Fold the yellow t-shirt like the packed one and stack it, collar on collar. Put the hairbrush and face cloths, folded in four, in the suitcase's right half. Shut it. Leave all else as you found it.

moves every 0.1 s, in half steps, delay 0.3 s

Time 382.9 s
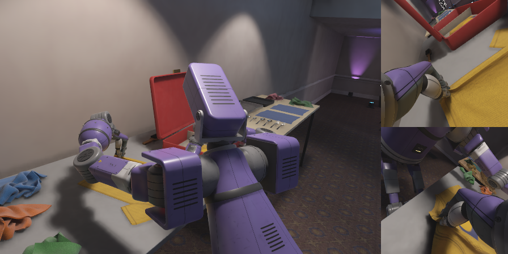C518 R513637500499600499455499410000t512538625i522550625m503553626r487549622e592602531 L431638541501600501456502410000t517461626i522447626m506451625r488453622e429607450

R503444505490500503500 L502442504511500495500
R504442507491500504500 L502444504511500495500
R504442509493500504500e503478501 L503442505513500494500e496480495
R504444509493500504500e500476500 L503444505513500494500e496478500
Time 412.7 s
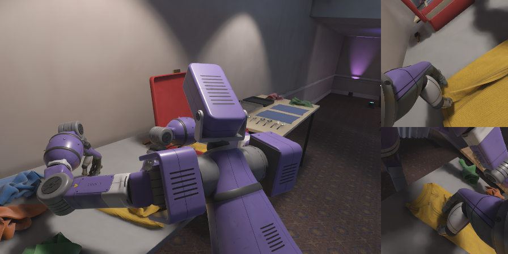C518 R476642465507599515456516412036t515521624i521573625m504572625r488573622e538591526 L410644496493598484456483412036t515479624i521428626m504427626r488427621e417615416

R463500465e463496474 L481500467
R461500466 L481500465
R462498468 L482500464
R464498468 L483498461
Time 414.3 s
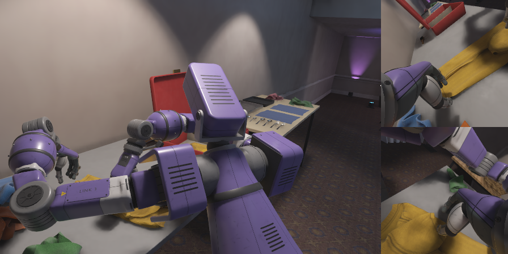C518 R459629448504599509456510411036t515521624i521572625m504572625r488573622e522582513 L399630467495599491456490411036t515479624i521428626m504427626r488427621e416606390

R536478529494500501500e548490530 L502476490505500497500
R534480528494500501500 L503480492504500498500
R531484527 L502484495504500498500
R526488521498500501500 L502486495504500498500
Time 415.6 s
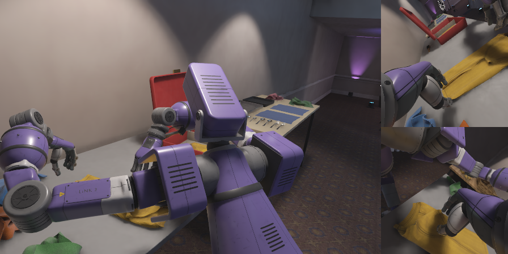C518 R474619459500600500455500410036t515521624i521572625m504572625r488573622e541580526 L400620463500600500455500410036t515479624i521428626m504427626r488427621e417601383

B474486548
B468483559
B464480568
B462478573
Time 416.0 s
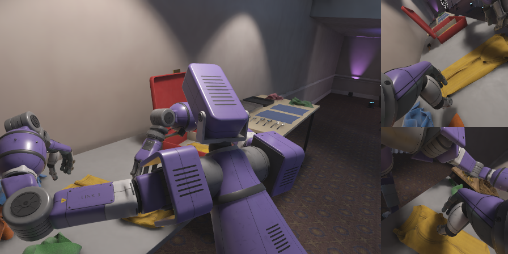C518 R475620453500600500460500408036t515521624i521572625m504572625r488573622e539580523 L401620453500600500460500408036t515479624i521428626m504427626r488427621e423601374

B460477576
B461478574
B463479570
B468482563
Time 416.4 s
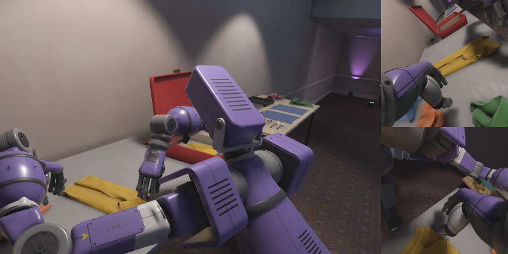C518 R483620431500600500479500402036t515521624i521572625m504572625r488573622e532580512 L411620417500600500479500402036t515479624i521428626m504427626r488427621e447601344

B472484555
R498500501 B479488541
B486493527
B493497513
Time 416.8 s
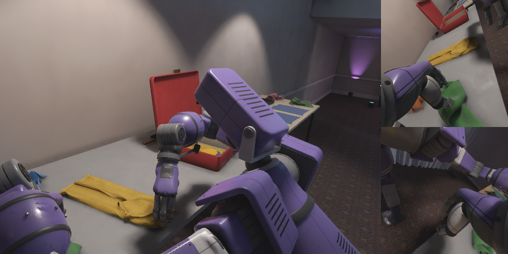C518 R497619410500600500499500400036t515521624i521572625m504572625r488573622e527580499 L429619380500600501499501400036t515479624i521428626m504427626r488427621e479601317

hold
hold
hold
hold
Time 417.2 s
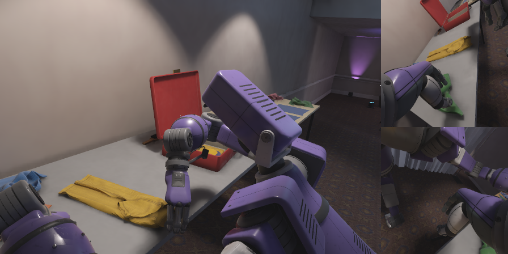C518 R504619401500600500508500400036t515521624i521572625m504572625r488573622e526580493 L439619366500600500508500400036t515479624i521428626m504427626r488427621e494601307

hold
R503500512500508500500 L510500511500498500500
R506500526500516500500 L519500524
R509500540500524500500 L530500539500496500500
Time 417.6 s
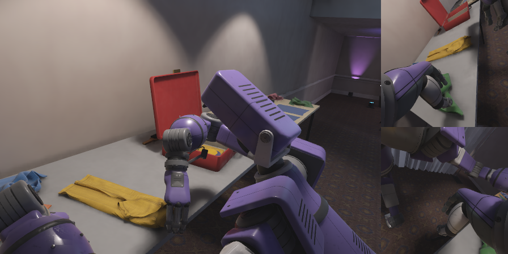C518 R503619402500600500508500400036t515521624i521572625m504572625r488573622e526580493 L438620366500600500508500400036t515479624i521428626m504427626r488427621e493601307

R509502551500530500500 L536502547500494500500
R509502554500532500500 L538502550500492500500
R508502552500534500500e552482548 L539502552500494500500
R507504550500534500500 L538504550500494500500
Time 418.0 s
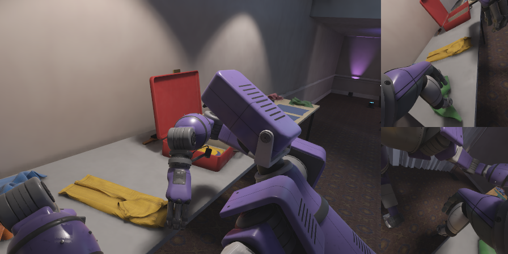C518 R504619407500600500498500400036t515521624i521572625m504572625r488573622e530579498 L442620371500600500510500400036t515479624i521428626m504427626r488427621e494601307

R504504549500534500500 L538504550502494499500
R501506548500534500500 L536506551502494499500
R500506549500534500500 L536506551500494500500
R499506547500534500500 L535506549500492500500
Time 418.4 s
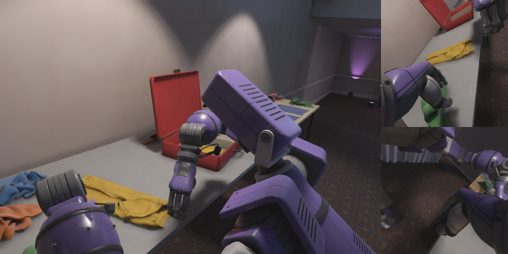C518 R506620418499600500473500404036t515521624i521572625m504572625r488573622e541576509 L450620382500600500515500401036t515479624i521428626m504427626r488427621e494602307

R496506546500534500500 L535506549500492500500
R493508546502534499500e542488522 L536506551502494499500
R493510544502534499500 L535508549502494499500
R493508539500532500500 L535508548500494500500
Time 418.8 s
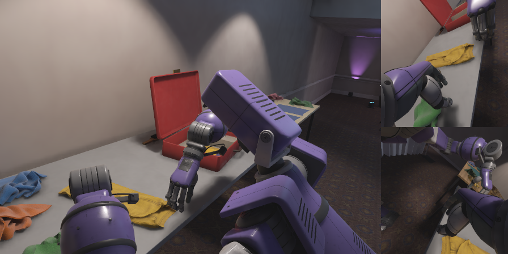C518 R506621428500600500450500413036t515521624i521572625m504572625r488573622e551576516 L458621392500600500520500402036t515479624i521428626m504427626r488427621e492604309

R491508540500532500500 L533510549500494500500
R489510541500534500500 L533510549500494500500
R488512539500534500500 L535512549500494500500e476512537
R485512534500532500500 L535512548500494500500
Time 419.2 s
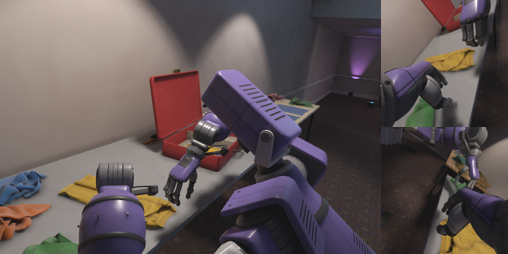C518 R505623437500600500430500428036t515521624i521572625m504572625r488573622e559574519 L465623403500600500525500403036t515479624i521428626m504427626r488427621e487608315

R484512535500534500500 L533512549500492500500
R483516533500534500500 L532514551502490499500
R482520531500534500500 L531518549502486499500
R480528532502534499500e496506500 L526528552500480500500
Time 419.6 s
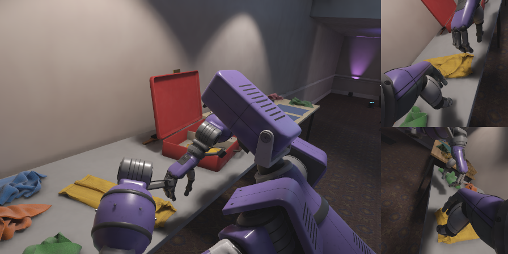C518 R502625445500600500415500447036t515521624i521572625m504572625r488573622e564575522 L473625413500600500529500404036t515479624i521428626m504427626r488427621e482611323

R477536531502532499500e494506501 L520536555500476500500
R477542529501530502500 L516542555500476500500
R477542527501528502500 L513542549500478500500
R481534520500524500500 L510534539501484502500
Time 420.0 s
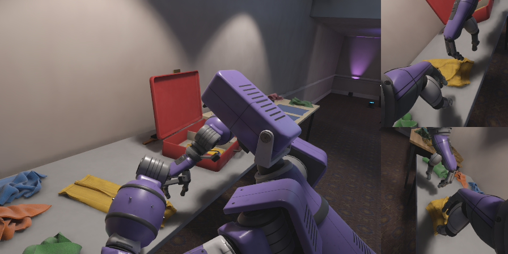C518 R498630452500600500405500470036t515521624i521572625m504572625r488573622e564577522 L479630424500600500539500408036t515479624i521428626m504427626r488427621e477615335

R486524513500516500500 L507524528501488502500
R494512505500508500500 L504512513
R498504501 L502504504
R500500500
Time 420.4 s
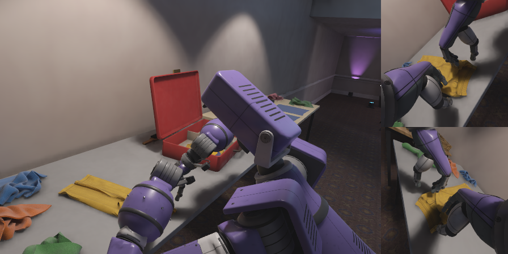C518 R494638458500600500400500490036t515521624i521573625m504572625r488573622e562581522 L482638434500600500553500415036t515479624i521428626m504427626r488427621e475621347

hold
L500502500
R498502501 L499504503
R495508503 L498508505
R494512505 L498512510
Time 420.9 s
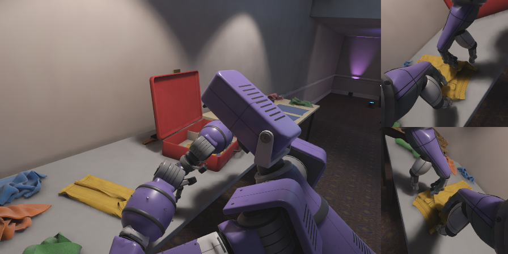C518 R493640458500600500400500494036t515521624i521573625m504572625r488573622e561582522 L482639436500600500555500417036t515479624i521428626m504427626r488427621e475622349

R492516506 L498516510
R494518505 L497518508
R495520504 L498518505
R498518501 L499518503
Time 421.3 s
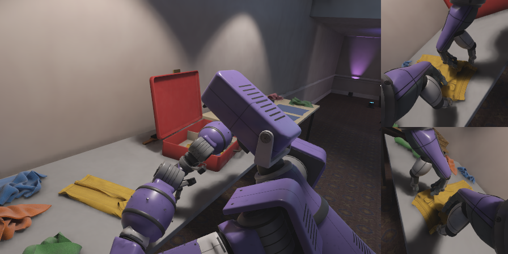C518 R492641459500600500400500494036t515521624i521572625m504572625r488573622e561583522 L482641437500600500555500417036t515479624i521428626m504427626r488427621e476623350

R500520500 L501520502
R500520500 L500520500
R500518500 L500518500
R500514500 L500514500
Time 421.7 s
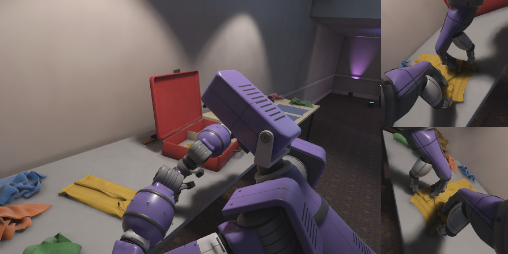C518 R491645460500600500400500494036t515521624i521572625m504572625r488573622e560585522 L482645438500600500555500417036t515479624i521428626m504427626r488427621e476625350

R500510500 L500510500
Ri501500500e496496497
Ri501500501
Li500499500
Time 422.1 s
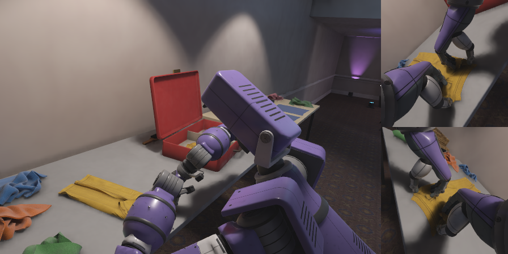C518 R491648460500600500400500494036t515521624i521572625m504572625r488573622e560587522 L482648438500600500555501417036t515479624i521428625m504428625r488427621e477627349

Rt500500501
R502508499501500497500m500501501
Rt500505500i500494500m500496500r500495500 Lt500495500i500504500m500505500r500504500
R500508500t500506500 L497506499
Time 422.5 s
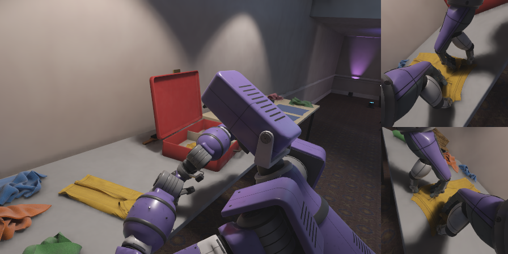C518 R491648460499600500400499494035t515521624i521571626m504572625r488573622e560586522 L482648438499600501555501417035t515479624i521429625m504428625r488427621e478627349

R499508503t500506499i500494499m500495500r500495500 L496506500t500495500i500504500m500505500r500504500
R499508503t500505500i500493500m500496501r500495500 Lt500496500i500504500m500505500r500504500
R499508503t500505500m500496501r500495500 L496506502t500496500i500504500r500504500
R499508503i500494500m500495500r500495500 Lt500496500i500504500m500505500r500504500
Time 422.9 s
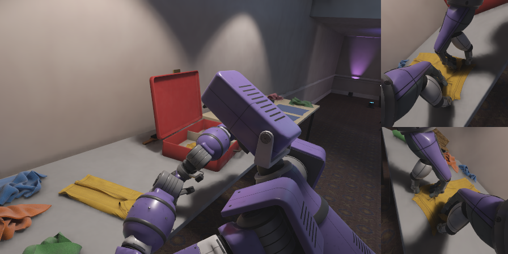C518 R490648460499600500400499494028t515526625i521568626m504568625r488568622e560586522 L481648439499600501555501416028t515475624i521431625m504432625r488431621e478627349

Rt500505500i500492499m500495500r500495500 L496506500t500496500i500504500m500505500r500504500
R500510504t500505500i500492499m500495500r500495500 Lt500496500i500504500m500505500r500504500
R497508504t500505500m500495500r500495500 L496506500t500495500i500505500m500505500r500504500
Rt499506500i500494500m500495500r500495500 L496506500t499495500i500505500m500505500r500504500
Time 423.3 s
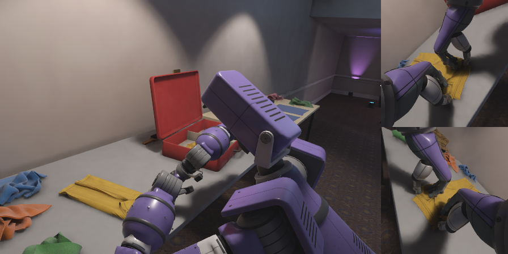C518 R490648460499600500400499494018t515530625i521563626m504563625r488563622e559586522 L481648439499600501555501416020t515470624i521435625m504436625r488435621e477627349

R499508503t499506500i500494500m500495500r500495500 L496506500t499495500i500505500m500505500r500504500
R500508504t500507499i500494499m500495500r500495500 Lt499494500i499506500m500505500r500504500
R500508504t500508499i500492499m500495500r500495500 L497506499t500494500i499506500m500506500r500504500
Ri499497499m500494499r500495500 Lt500493499i500507499m500506499r500504500
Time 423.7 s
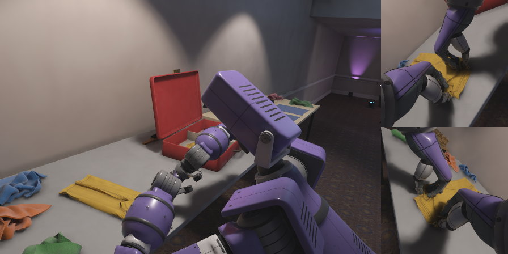C518 R489648460499600500400499494007t515535625i521556626m504557625r488556622e559586522 L480648439499600501555501416011t515466625i522439626m504441626r488441621e477627350

Rt500506498i499496499m500498499r500495500 Lt500492499i500508499m500506499r500504500
Rt502524491i498487495m500493497r500496500 L498508496t500492499i500508499m500507499r500504500
Rt505540480i498477489m501489494 Lt500495499i499504499m500502499r500506500
Rt507549470i497471484m501485492 Lt502477491i498513494m501508496r500506500
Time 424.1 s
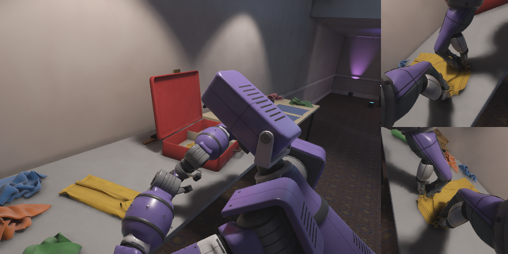C518 R489648461499600500400499493003t515536626i521554626m504554626r488550622e559586522 L480648440499600501555501416002t515462625i521444626m504446626r488446621e477627350

Rr500499499 Lt504460480i497523489m501513493
R501508502 Lt507449469i498529484m502516491
hold
Lm503510494
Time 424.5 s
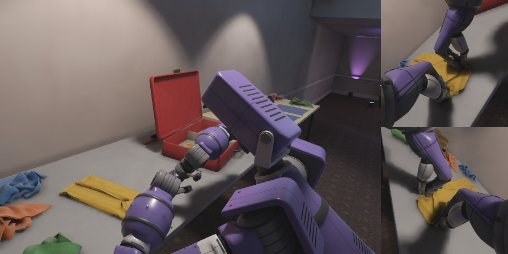C518 R489648461500600500400500494001t515538625i521553626m505555626r488548622e559586522 L480648440499600501555501416000t515462626i521448626m504448626r488452622e477627350

Li497531483m502507497
hold
R501502502 L497502499t506452470i497532483
R499492503 L498492501m501505497
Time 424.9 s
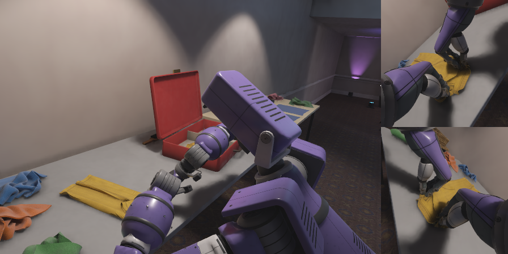C518 R489648461500600500400500494001t515538625i522553626m506555626r487547621e559586522 L480648439499600501555501416000t516458625i521445627m504457621r488453621e477627350

R496478502m499484491 L496478502t506452470e492482506
R495464503 L495464503
R493458504 L492458502
R492458506 L491458504
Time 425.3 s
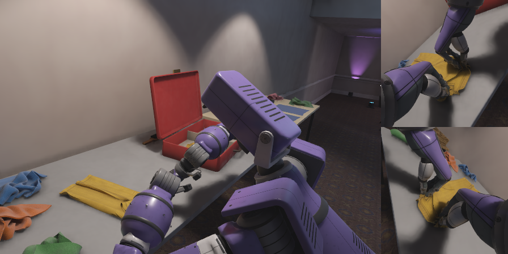C518 R489647461500600500400500494001t515538625i522553626m506555626r487547621e559586522 L480647439500600500555500417000t516457625i522444627m504458621r488453621e477627350

R487458506 L487460506
R486458507 L484458508
R484462508 L482460509
R480462510e500476496 L480462510
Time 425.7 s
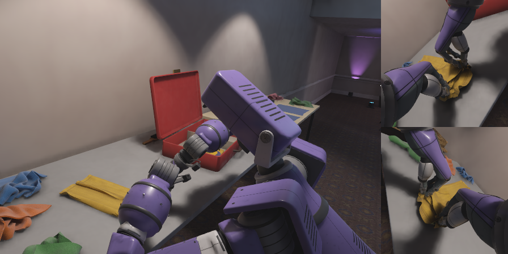C518 R487638462500600500400500494001t516538625i522553626m508555626r487547621e560582521 L478638440500600500555500417000t516456625i522444627m505458622r488453621e475622352

R478464511 L478464511
R477466511 L477466511
R475470512 L473468513
R473470513 L471470514
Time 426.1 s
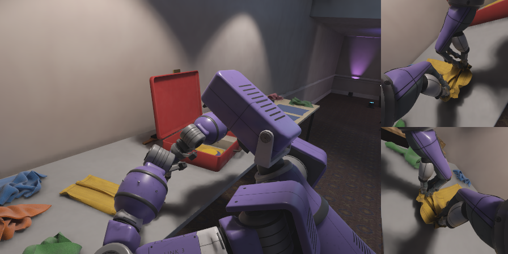C518 R483630464500600500400500494001t516538625i522553626m508555626r487547621e560577521 L474630442500600500555500417000t516456625i522444627m505458621r488453621e473617356

R471470514 L471472514
R469472515 L469472515
R469476515 L468474516
R468476516 L466476517
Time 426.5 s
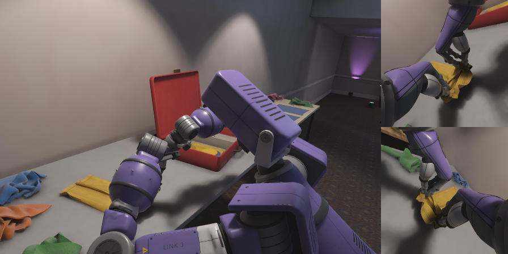C518 R478623466500600500400500494001t516538625i522553626m508555626r487547621e559575519 L468623445500600500555500417000t516456625i522444627m505458621r488453621e471613360

R468480516 L468480516
R469482515e486490489 L468482516
R475488512e492490493 L475488512
R480490510 L480490510
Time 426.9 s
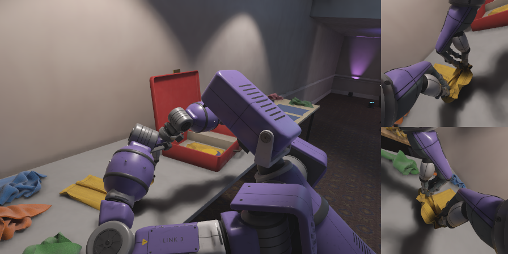C518 R471618470500600500400500494001t516538625i522553626m508555626r487547621e556573518 L461618448500600500555500417000t516456625i522444627m505458621r488453621e470609363

R489496505 L487494506
hold
hold
R500500500
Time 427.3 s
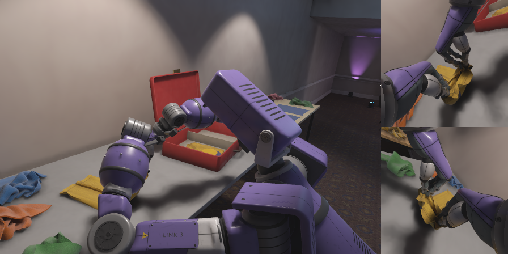C518 R466615472500600500400500494001t516538625i522553626m508555626r487547621e553572516 L456615451500600500555500417000t516456625i522444627m505458621r488453621e470607366

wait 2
B501500500
B508500500
B521500500
B537500500
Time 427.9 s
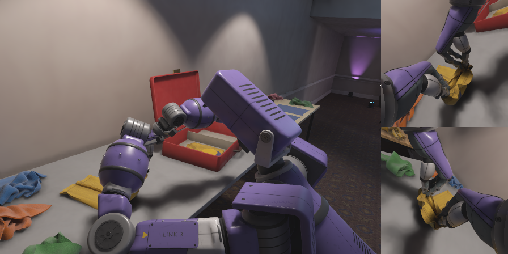C518 R466615472500600500400500494001t516538625i522553626m508555626r487547621e553572516 L456615451500600500555500417000t516456625i522444627m505458621r488453621e470607367

B549500500
L495504503499500498500 B552500500
B545500500
B531500500
